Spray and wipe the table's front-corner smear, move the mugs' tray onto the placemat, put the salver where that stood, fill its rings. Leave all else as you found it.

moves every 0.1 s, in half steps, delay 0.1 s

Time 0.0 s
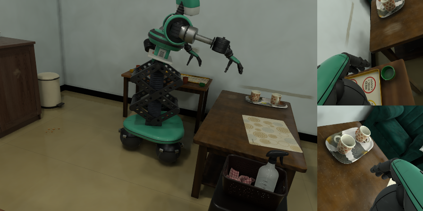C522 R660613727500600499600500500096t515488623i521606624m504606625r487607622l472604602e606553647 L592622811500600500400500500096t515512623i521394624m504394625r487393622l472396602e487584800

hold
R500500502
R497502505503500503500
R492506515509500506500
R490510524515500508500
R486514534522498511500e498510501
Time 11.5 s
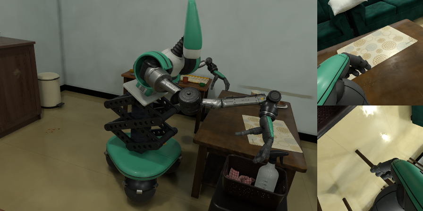C522 R591621445416548475552558437096t515488623i521606624m504606625r488607622l472604602e542594493 L620632664491591460410509542088t515505625i521402625m504401625r488401622l472401605e528625695

B501448463
B501454468
B501460472
B501466476
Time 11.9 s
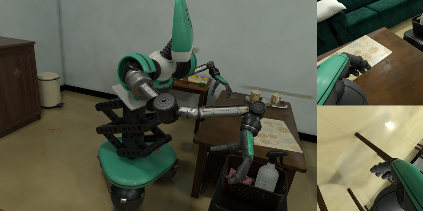C522 R561621416414548484545558432096t515488623i521606624m504606625r488607622l472604602e516594468 L613632631487591462415509551088t515505625i521402625m504401625r488401622l472401605e525625671

B501473481
B501480486
B501488491
hold
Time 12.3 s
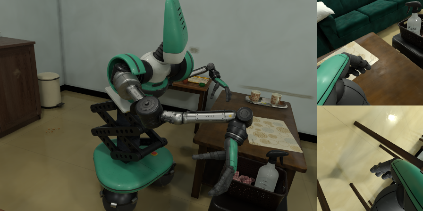C522 R546621404413548489541558430096t515488623i521606624m504606625r488607622l472604602e501594456 L609632615485591462417509555088t515505625i521402625m504401625r488401622l472401605e522625658

hold
hold
hold
hold
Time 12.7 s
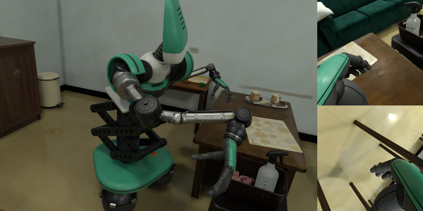C522 R544621403413548489541558429096t515488623i521606624m504606625r488607622l472604602e500594455 L609632614485591462418509556088t515505625i521402625m504401625r488401622l472401605e522625657

hold
hold
R507500514502500492500t500501500r500499500l500499500e487494493 L505504477493496503500
R514500528504498482500t500502501i500498501m500497500r500497500l500498501e476494486 L513508452489492504500t500501500r500501500
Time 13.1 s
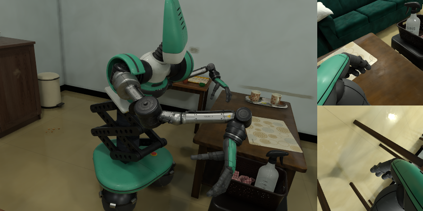C522 R544621403413549489541558430096t515488623i521606624m504606625r488607622l472604602e500594455 L609632613485591462417509555088t515505625i521402625m504401625r488401622l472401605e522625657

R520500539504498474500t500505502i500497501m500498500e468504486 L521512427482490506500t500500499m500501500
R523502551505498468500t500503501i500498501m500498500r500498500e468516488 L527514410478486507500t500499500
R524504555508498467500t500504501i500498501r500498500l500498501e471522493 L529516404475484509500t500496501i500503501m500501500
R524504555508498467500t500509502i500496501m500498500r500496500l500497502 L527518402475484509500t500499500i500501500
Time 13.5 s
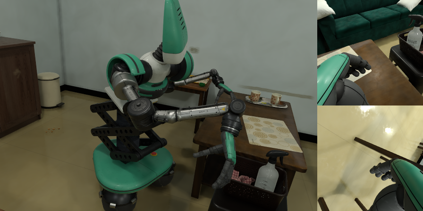C522 R549622413425566489554550433096t515492624i521603625m504604625r488603622l472602603e494595452 L614635596484584448412512546088t515504625i521402625m504402625r488401622l472401605e525629654

R527502553506496466500t500501500m500496500r500497500l500499501 L528516400476484507500
R527504553506496466500t500507501m500497500r500496500l500497502 L528518400476484507500r500501500l500501500
R526506555508498465500t500497499i500500499r500498500l501500500 L527518402474484506500
R524506555508498465500t500501499i500497499m500495500r500496500l500497502 L527518402473484508500
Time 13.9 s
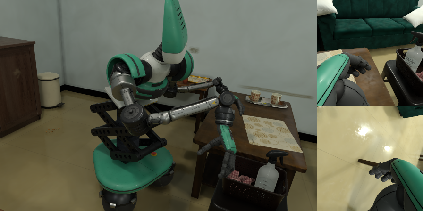C522 R556624425445583490567538436087t515498625i521599626m504601625r488599622l472600605e488601452 L620639574486571432407513534086t515503625i521403625m504402625r488402622l472402606e531635649

R523504553508498467500 L528518400475484509500l501501501
R525504553508498467500t500507501i500497501m500497500r500496500l500496502 L526518399476484507500m500501500l501502501e516544430
R525506553508498467500t500521500i500489501m500494500 L527518402476484507500l501501501e509544418
R524508555508496467500t500503500i500495500m500495500r500497500l500499501 L528518400475482509500t500499500i500501500l500499499e509536418
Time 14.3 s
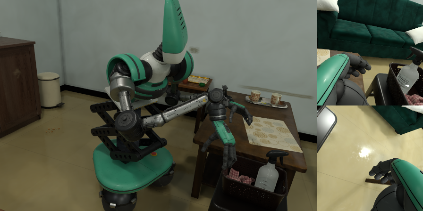C522 R563626437468595495576522439080t515501625i521596626m504596625r488595622l472596606e483609453 L626642551490556418403512520086t515503624i521403625m504402625r488402622l473404606e536643637

R524506555506496466500t500503500i500498500m500498500l500498501 L526518399475482509500l500499500e518524439
R523506553506498466500t500492499i500502499m500498500r500497500l500497501 L526520399475484509500e529514455
R521506544506498473500 L528520400475484509500e533512454
R515504532505498481500 L528518400476484507500m500501500r500501500e530512443
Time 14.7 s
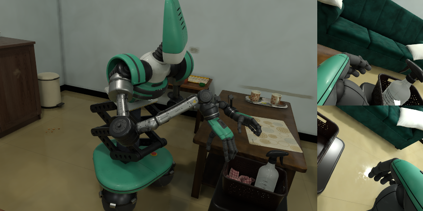C522 R569627448493600498581505442071t515505625i521591626m504592625r488592622l472593608e478616456 L633646529497539408401508507084t515502624i521404625m504403625r488402622l473402606e541649623

R509504516503498488500 L525522401476484507500e524512432
L525520403475484509500e520508424
L520514416480486508500e516504432
L515510438485490505500
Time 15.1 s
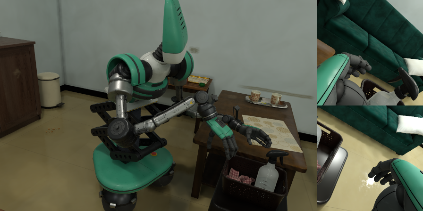C522 R571628452500600500582500443073t515503624i521591625m504591625r488591622l472592608e475619457 L639649508506522403400502494084t515502624i521404625m504404625r488403621l473403606e547651610

L508506467
hold
L500500500500498500500
L500500502
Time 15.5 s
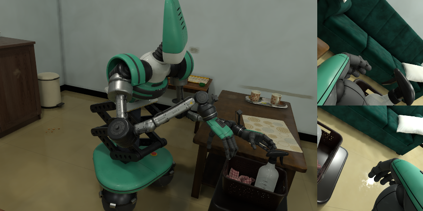C522 R571628452500600500582500443073t515503624i521591625m504591625r488591622l472592608e475619457 L640650501509517402400500491084t515502624i521404625m504404625r488403621l473403606e549651602

hold
hold
hold
L507506471
L514512442
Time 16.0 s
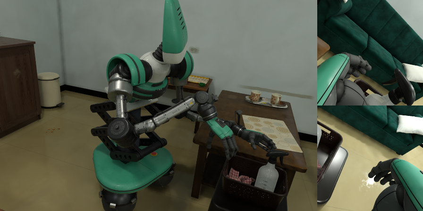C522 R571628452500600500582500443073t515503624i521591625m504591625r488591622l472592608e475619457 L640650501509517402400500490084t515502624i521404625m504404625r488403621l473403606e548651601

L516514432500498500500
L515512438
L507506461
hold
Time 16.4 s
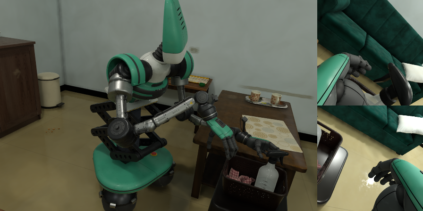C522 R571628451500600500582500443073t515503624i521591625m504591625r488591622l472592608e476619457 L644653487510517402400500490084t515502624i521404625m504404625r488403621l473403606e552650589

hold
L500500502
L500500498r500501500l500501500
L502502482t500495500i500503500m500501500
L504506464t500498500i500502500m500502500r500502500l499500500e514492475
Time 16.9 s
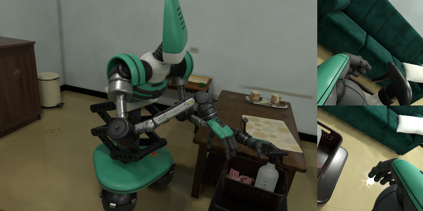C522 R571628452500600500582500443073t515503624i521591625m504591625r488591622l472592608e475619457 L644654486510517402401500490084t515502624i521404625m504404625r488403621l473403606e552649587

L504508456t500497500i500502500r500502500l500501501e517488469
L504506456t500493501i500505501m500504500r500503500e514486466
L504504456500498500500t500499500i500501500m500501500r500502500e513484464
L503506460t500501500m500501500e510486465
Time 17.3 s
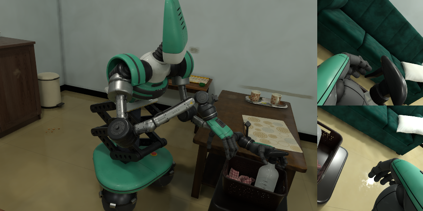C522 R571628451500600500582500443073t515503624i521591625m504591625r488591622l472592608e476619457 L645655477510517402401500490076t515498625i521407626m504406625r488406621l472404607e555647580

L502504476e505490479
hold
hold
Lt500499500i500503500m500503500r500503500l500502501
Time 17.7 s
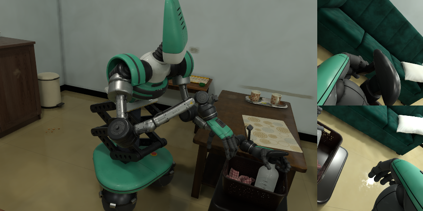C522 R571628451500600500582500443073t515503624i521591625m504591625r488591622l472592608e476619457 L645656472511517402401500489076t515498625i521407625m504407625r488407621l473405607e557644576

Lt500497500i500505500m500505500r500505500l500504502
Li500505500m500505500r500505500
Lt500497500i500505500m500505500r500505500l500504501
Lt500497500l500503501
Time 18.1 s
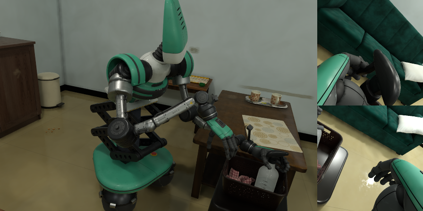C522 R571628451500600500582500443073t515503624i521591625m504591625r488591622l472592608e475619457 L645656472511517402401500489069t515496625i521412625m504412625r488412621l473409609e557645576

Lt500497500
Lt500500499
Lt500497500i500503500m500502500
Lt500499500r500502500l500501500
Lt500495500i500505500m500505500r500505500l500504500
Lt500496500i500505500m500505500
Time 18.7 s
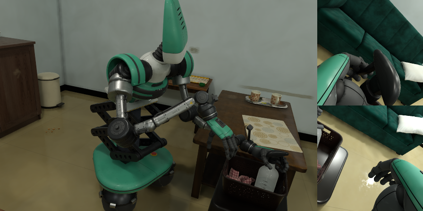C522 R571628451500600500582500443073t515503624i521591625m504591625r488591622l472592608e475619457 L645656472511517402401500489061t515492625i521417625m504416625r488415621l473413610e557645576

Lt500496500i500505500m500505500r500505500l500504500
Lt500496500i500505500m500505500r500505500l500504500
Lt500496500i500505500m500505500r500505500l500504500
Lt500501500i500505500m500505500r500505500l500504500
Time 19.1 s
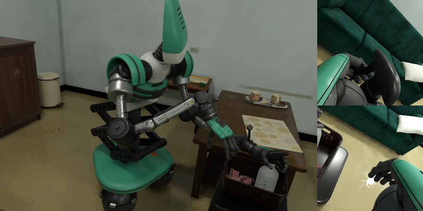C522 R571628451500600500582500443073t515503624i521591625m504591625r488591622l472592608e475619457 L645656472511517402401500489050t515488624i521423625m504422625r488422621l473418610e557645576

Li500499500m500505500r500505500l500503500
Li500499500m500505500r500505500l500504500
Lm500505500r500505500l500504500
Lm500505500r500505500
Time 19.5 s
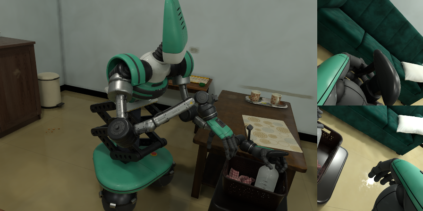C522 R571628451500600500582500443073t515503624i521591625m504591625r488591622l472592608e475619457 L645656472511517402401500489048t515489624i521423625m504429625r488428621l473423610e557645576

Lm500505500r500505500l500504500
Lt500496500i500502500m500500499r500502500l500506500
Lt500491499i500504499m500500499
Lt500487499i500505499m500501499
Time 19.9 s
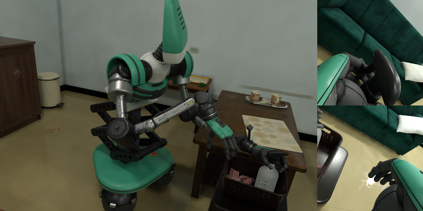C522 R571628452500600500582500443073t515503624i521591625m504591625r488591622l472592608e476619457 L645656472511517402401500489046t515489624i521424625m504432625r488433621l472428610e557645576

Lt500490499m500503499l500501500
Lt500491499i500506499m500505499r500502500l500502500
Li500506500
hold
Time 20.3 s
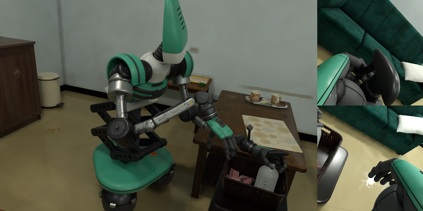C522 R571628451500600500582500443073t515503624i521591625m504591625r488591622l472592608e475619457 L645656472511517402401500489038t515482624i521427625m504433624r488433621l472429610e557645576

Lt500494500i500504500
hold
hold
L500496500
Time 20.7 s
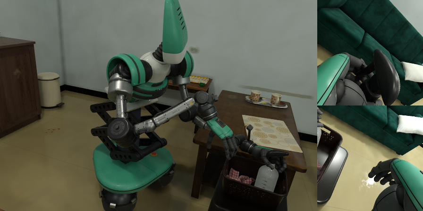C522 R571628451500600500582500443073t515503624i521591625m504591625r488591622l472592608e476619457 L645656472511517402401500489037t515483624i521427625m504434624r488434621l473429610e557645576

hold
hold
L498488500t501496500i500502500m500500501
L498476500
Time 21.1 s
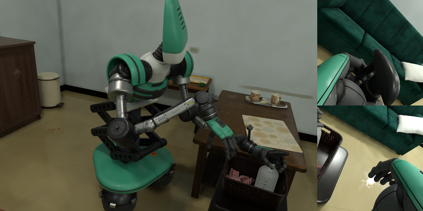C522 R571628451500600500582500443073t515503624i521591625m504591625r488591622l472592608e476619457 L645656472511517402401500489037t515483624i521427625m504434624r488434621l472429610e557645576

R498498501 L500454500t501495500m500501500e504502507
L500434502t501494500i500504499m500503499e513502513
L500414502t501492499e521498515
L500404502e534494520
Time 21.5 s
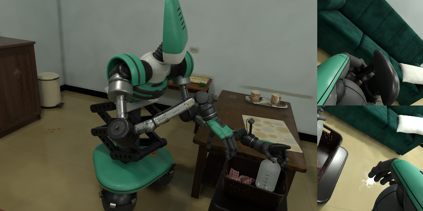C522 R571628452500600500582500443073t515503624i521591625m504591625r488591622l472592608e475619457 L645645472511517402401500489039t514484624i521427625m504433625r488434621l472429610e557645577

L501402506l500502499e550492530
L503410521502500500500t502493500i500504500e558490540
L506434553499492504500e544496558
L508458582497484505500e524504571
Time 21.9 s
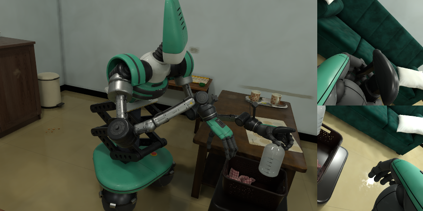C522 R571628451500600500582500443073t515503624i521591625m504591625r488591622l472592608e475619457 L646625475512517402401499488037t515482624i521427625m504433625r488434621l472429609e567643583

L508482596496482507500e500512572
R503500503 L512494599496482507500e473520555
R518508512500504500500 L513500602496482507500
R535516527500508500500 L513500604496482507500
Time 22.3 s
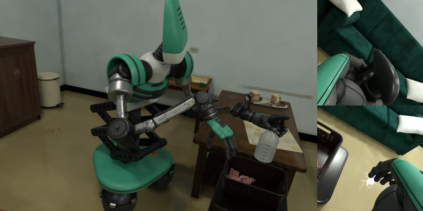C522 R572628452500600500582500443073t515503624i521591625m504591625r488591622l472592608e476619457 L648622496525515404404494474037t515482624i521427625m504433625r488434621l472429609e567646597

R554526539500512500500 L512500606496482507500
R568532551500514500500e566506526 L512502606496480507500
R574534554498514500500 L515502604496480507500
R574536554498516500500 L515500604496480507500e469502546
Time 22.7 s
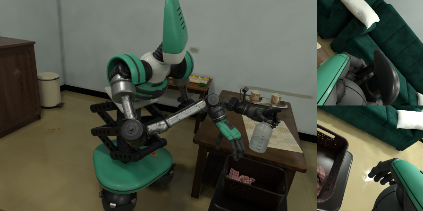C522 R584635461500600500576501435073t515503624i521591625m504591625r488591622l472592608e487621462 L651622519538514408409488461037t515482624i521427625m504433625r488434621l472429609e559649608

R574536554500516500500 L513500604496482507500e471500547
R574534554500516498500 L513500604496482507500e469498544
R574536554500516498500 L513502604496480507500e470498540
R572534554499514498500 L513500604496480507500
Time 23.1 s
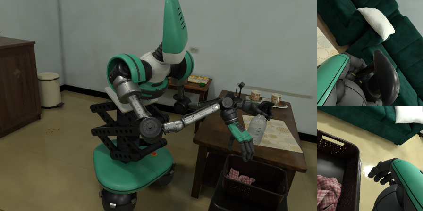C522 R601643473499600501568501427073t515503624i521591625m504591625r488591622l472592608e503621471 L655623542549514414416482449037t515482624i521427625m504433625r488434621l473429609e552649618

R559528545499512498500 L513502604496482507500
R544520533500510500500 L513500604496482507500
R523510518 L511500603496480507500e475492529
L511502601496480507500e477490529
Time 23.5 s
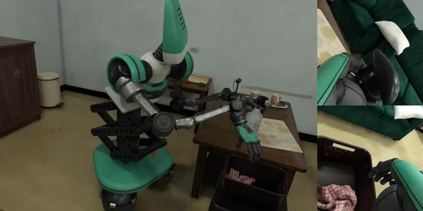C522 R613649482499600500562501421073t515503624i521591625m504591625r488591622l472592608e515619482 L658624565560515421425476438037t515482624i521427625m504433625r488434621l473429609e545648625

L511504601496480509500e480490526
L511502603496480509500e482492525
L511504603494482507500i499504499m501503499l498502500e482490525
L511504601492484506500e484490525
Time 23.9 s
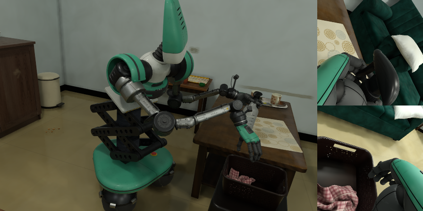C522 R613649482499600500562501421073t515503624i521591625m504591625r488591622l472592608e516619483 L661625588570516430436470429037t515482624i521427625m504433625r488434621l473429609e540646632

L511504601490484508500e488486526
L511506603490486508500e489484528
L511506603488488507500e491482531
L511508603488488507500e495482530
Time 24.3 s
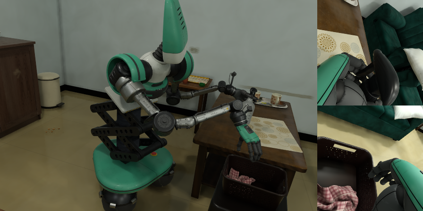C522 R613649482500600500562500421073t515503624i521591625m504591625r488591622l472592608e516619483 L663627611576515437445462425037t515482624i520428625m504434625r488434621l472428609e537643638

L511506603488486507500e498482528
L511506603488486507500
L511508603488488507500
L509510603488488509500
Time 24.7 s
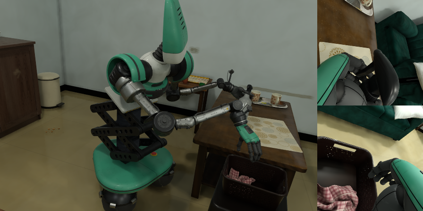C522 R613649482499600500562501421073t515503624i521591625m504591625r488591622l472592608e516619483 L666628631581513442453454424036t514482624i520428625m504434625r488434621l472428609e536639644

R500500500 L509508603488488509500
L509510603488488507500e510478527
L509510603488486507500e512476527
L509510603488486507500
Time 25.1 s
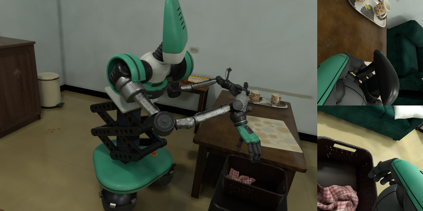C522 R613649482499600500562500421073t515503624i521591625m504591625r488591622l472592608e516619483 L668631656585513449464444425036t514482624i520428625m504434625r488434621l472428609e537634650

L509510603488488507500
L509510603488488509500
L509510603488486509500
L509510603488486507500
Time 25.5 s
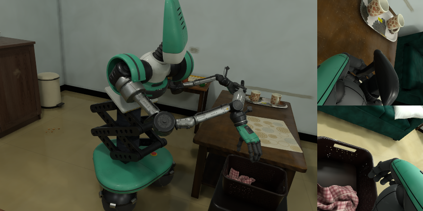C522 R613649482500600500562500421073t515503624i521591625m504591625r488591622l472592608e516619483 L671634679589513456473436428036t514482624i520428625m504434625r488434621l472428609e542629655

L509510603488488507500
L509510601486488509500
L509510601486486509500
L508508598488486507500t504494500i500503500m500502500l499504500
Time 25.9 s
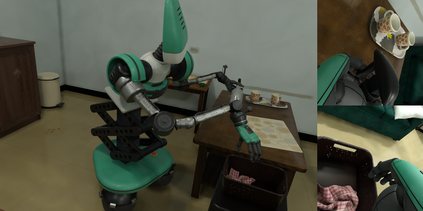C522 R613649482500600500562500421073t515503624i521591625m504591625r488591622l472592608e516619483 L673637702592514462483429432036t514482624i520428625m504434625r488434621l472427609e551623658

L505506583490488506500
L504504561492492506500
L503500531
L500498510
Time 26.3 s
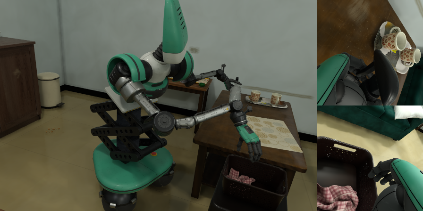C522 R613649482500600500562500421073t515503624i521591625m504591625r488591622l472592608e516619483 L675639718593515467489424435037t515482624i521427625m504433625r488434621l472427609e562615661

L498498501498498501500
hold
hold
hold
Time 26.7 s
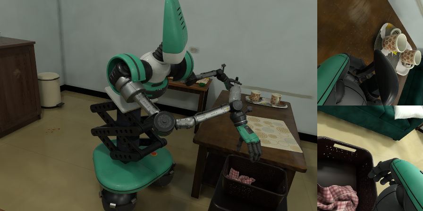C522 R613649482499600500562500421073t515503624i521591625m504591625r488591622l472592608e516619483 L675639719594515468490424436037t515482624i521427625m504433625r488434621l472427609e563614661

R505520505 L500496498498500501500t503490499i500506499m500504498
R510544511499500498500 Lt504477495i500512497m501507497l498505500
R513568515e501514515 Lt505464489i500519495m501511496l498506500
R514582518e504502507 L498496500498500501500i499518495l498507500
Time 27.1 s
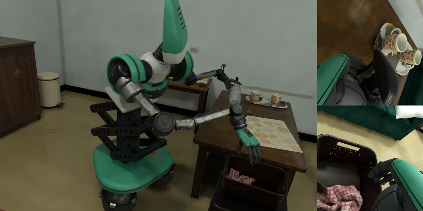C522 R614656483500600500562500421073t515503624i521591625m504591625r488591622l472592608e516620484 L675639718594515468490424436027t516476623i521431624m504437624r488434621l472427609e563614661

R509592512e504494501 Lt503471489i500518495m500509498r500503500l499509499
R505592505e504494501 Lt501478492i500517496r500506500l500511499
R501594502e507494504 Li500517496l500511499
R500592502e511492507 L500498500t500481494i500517496m500503500r500505500l499511499
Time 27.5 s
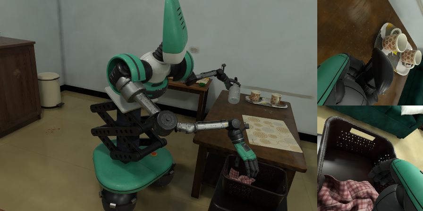C522 R616676485500600499562499421073t515503624i521591625m504591625r488591622l472592608e517620486 L675639718594515468491424436006t518462619i520437623m505446621r488438622l472426609e563614661

R500572498e512490509 Li500517495
R499552498e510492511
R498534500e507496512
R500522500e506498510
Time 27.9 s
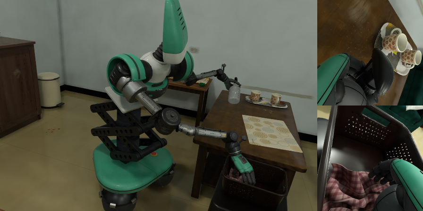C522 R616691485500600499562499421073t515503624i521591625m504591625r488591622l472592608e520618488 L675639718594515468490424436008t517465621i520437623m504447622r488442622l472427609e564614661

R500512500e503498505
Lt500478492m500503499l500511499
hold
hold
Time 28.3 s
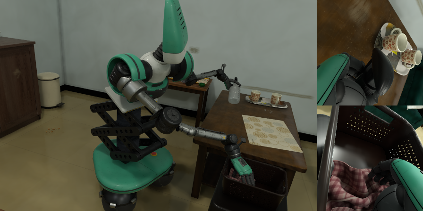C522 R616693485500600499562499421073t515503624i521591625m504591625r488591622l472592608e521618489 L675639718594515468490424436008t517465621i520437623m504447622r488442622l472427609e564614661

hold
Lt499486496i500512497m500501499l500505500
Lt498493498i501509498m500500499l500504500
Lt498497500i501506499m500499500
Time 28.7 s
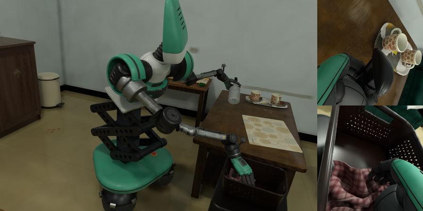C522 R616693485500600500562499421073t515503624i521591625m504591625r488591622l472592608e521618489 L675639718594515468490424436009t515466621i520437624m504447622r488442622l473426609e564614661

Lt500498501i500504500m500498501l499503500
Lt501497501i500502500m500498501l498502500
Lt503496500i500502500l498504500
Lt504494499l498505500
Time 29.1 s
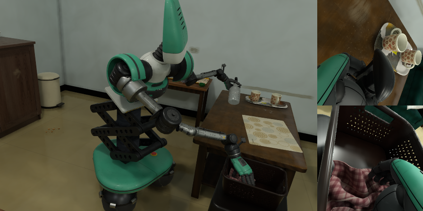C522 R616693485500600500562499421073t515503624i521591625m504591625r488591622l472592608e521618489 L675639718594515468490424436019t512473623i521435625m504443623r488442622l473424609e564614661

Rt500501500i500498500m500499500r500499500l500497501 Lt505493499l498508500
Rt500507500i500493500m500493500r500493500l500489501 Lt506483495i499511497m500505497l498509500
Rt500512500i500487500m500488500r500488500l500485501 Lt506469489i499519494m500509495l498509500
Rt500512500i500487500m500488500r500488500l500487500 Lt505469488i499520493m501509495l498509499
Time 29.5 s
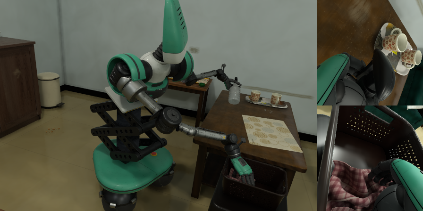C522 R616693485500600500562499421065t515507624i521586625m504587625r488587622l472585609e521618489 L675639718594515468490424436015t515470622i521436624m504445622r488442622l472427609e564614661

Rt500511500i500489500m500488500r500489500l500495500 Lt504474490m501507497r500501500l499511499
Rt500508500i500495500m500495500r500495500l500497500 Lt503478492i500515495m500501501
Rt500502500i500497500m500496500r500496500
Rt500503500 Lt501478492i500514496m500501500l500511499
